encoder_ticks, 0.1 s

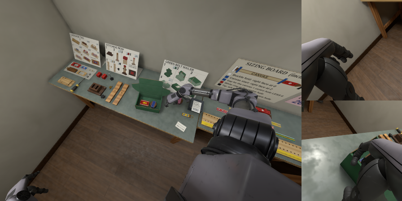R joints -29 59 97 94 -44 -63, 295 -466 985, -5 4 -100, 67 75 0, 28, tips 15 17 108, 24 76 109, 5 44 74, -11 40 66, -27 38 59. L joints 22 22 84 23 -69 -2, 592 425 1108, 0 0 -100, -100 0 0, 96, tips 15 12 123, 26 -105 124, 5 -106 125, -16 -106 122, -40 -102 103. Torso joints 708. Base. Head -52 62. Camera 199 -51 1802, 29 -37 -88, -79 -61 0
1723,2717,3153,3117,1542,1328,28,15,17,108,24,76,109,5,44,74,-11,40,66,-27,38,59,2296,2302,3004,2311,1260,2020,96,15,12,123,26,-105,124,5,-106,125,-16,-106,122,-40,-102,103,708,0,0,2048,1452,2753

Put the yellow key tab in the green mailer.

1742,2736,3085,3214,1405,1096,28,15,17,108,24,76,109,5,44,74,-11,41,66,-27,37,59,2296,2302,3004,2310,1260,2021,96,15,12,123,26,-105,124,5,-106,125,-16,-106,122,-40,-102,103,707,0,0,2048,1452,2753
